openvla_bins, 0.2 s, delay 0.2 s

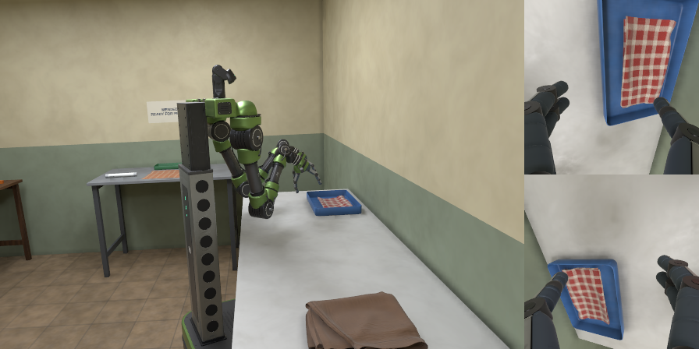R 253 63 2099, 33 92 20, -94 32 7, 116, tips 0 -67 146, 12 66 147, -12 67 147. L 266 9 2347, 34 92 18, 94 -32 -15, 111, tips 0 65 146, 12 -63 147, -12 -63 147. Base. Camera 709, -4 -98 -21

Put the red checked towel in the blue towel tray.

112 127 117 128 130 126 255 128 126 128 128 130 128 128 130 128 114 126 120 128 130 125 251 128 130 128 128 126 128 128 126 128 128 128 128
